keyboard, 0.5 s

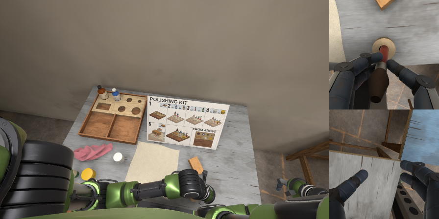R 500 726 12, 11 98 -15, 11 -16 -98, 53, tips 0 -36 146, 12 34 146, -12 34 146. L 151 788 29, 0 100 0, 94 0 -33, 6, tips 0 11 145, 12 -10 146, -12 -14 147. Base. Camera 887, 0 85 53, 100 0 0

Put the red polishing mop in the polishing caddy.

L> r26 x6 middle 0 2 -1
